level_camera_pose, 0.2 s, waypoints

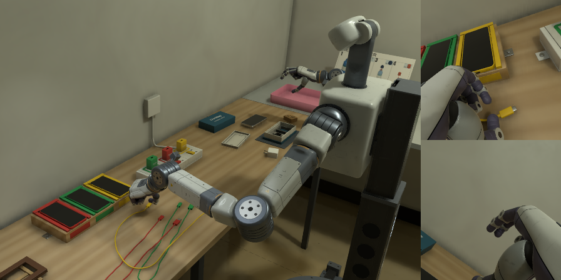R 404 673 2026, -66 70 27, -65 -71 27, 69, tips 15 5 124, 23 88 126, 6 89 125, -10 40 66, -22 40 59. L -176 867 1276, 8 95 30, 94 3 -35, 7, tips 18 -31 107, 18 -63 108, 6 -44 74, -10 -40 66, -21 -39 59. Base. Camera 894, 2 44 90, 100 -5 0
R601668756434570527435429527069t500500500i500500500m500500500r500500500l500500500 L456717569508595530594503465007t500500500i500500500m500500500r500500500l500500500 B500500500

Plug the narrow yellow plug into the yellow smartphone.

R601668756434571527435429527068t499501500m500501500r500501500 L457721571508595530594503465008i499500501m500499500l501500500
